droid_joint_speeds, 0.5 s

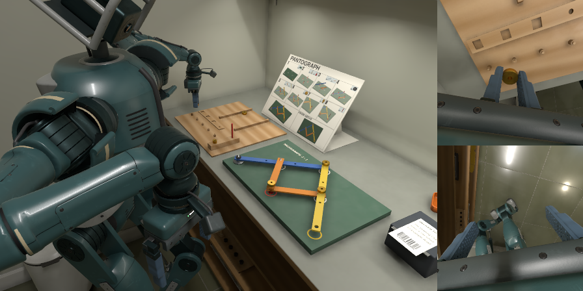R joints 127 81 -115 132 -78 95 -106, 311 -312 231, -1 0 -100, -38 -92 0, 110. L joints 78 138 -104 105 93 -66 -26, 50 625 89, 0 0 -100, 16 -99 0, 24. Torso joints 399. Base. Camera 466 -663 676, -20 83 -52, 97 22 -3

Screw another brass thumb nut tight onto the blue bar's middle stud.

[0.00, -0.01, 0.00, 0.00, 0.00, -0.01, 0.01, 0.00, -0.07, -0.13, 0.10, 0.87, -0.32, -0.05, 1.42, 1.00, 0.003, 0.000, 0.000, 0.000]
